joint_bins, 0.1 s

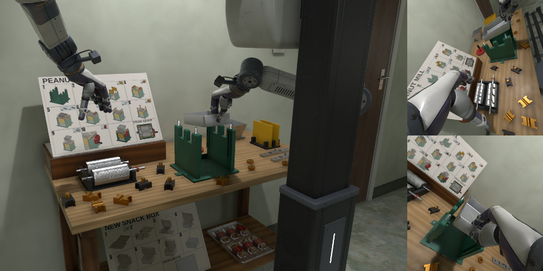R joints -10 14 -58 124 -42 -79 56, 330 -6 1001, 21 0 -98, 98 1 21, 0, tips 16 43 123, 23 54 126, 5 54 125, -10 43 56, -22 42 51. L joints 70 88 -103 106 117 -33 -61, 409 390 1048, 0 0 -100, -57 82 0, 96, tips 15 12 123, 21 -106 124, 4 -106 125, -13 -107 122, -28 -104 102. Torso joints 925. Base. Camera -586 644 1261, 81 -52 -28, -54 -84 1

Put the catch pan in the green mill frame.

127 129 129 121 127 135 134 0 128 128 128 128 128 128 128 128 128 128 128 128 128 128 128 128 128 128 128 128 128 128 255 128 128 128 128 128 128 128 128 128 128 128 128 128 128 128 128 128 128 128
